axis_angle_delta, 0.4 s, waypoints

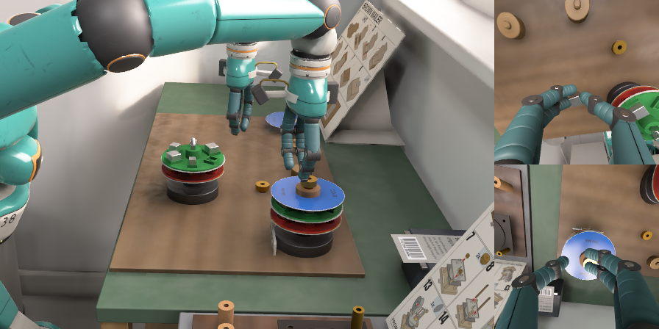R 609 -19 165, 0 0 -100, -29 96 0, 23, tips 0 -20 146, 12 20 146, -12 19 146. L 488 278 106, -1 3 -100, -17 -99 -3, 7, tips 0 13 145, 12 -8 145, -12 -14 146. Base. Camera 571 -882 567, -5 90 -43, 100 7 5

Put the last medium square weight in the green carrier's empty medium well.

right position: 0.0 0.0 0.0; gripper: 2.3; thumb: 0.0 0.0 0.0; index: 0.0 0.0 0.1; middle: 0.0 0.0 0.0
left position: -2.0 -9.3 2.5; rotation: 0.01 0.00 -1.00 25.9; gripper: 0.0; thumb: 0.0 -0.3 -0.1; index: 0.0 -0.1 0.0; middle: 0.0 0.5 -0.2
base: 0.0 0.0 0.0
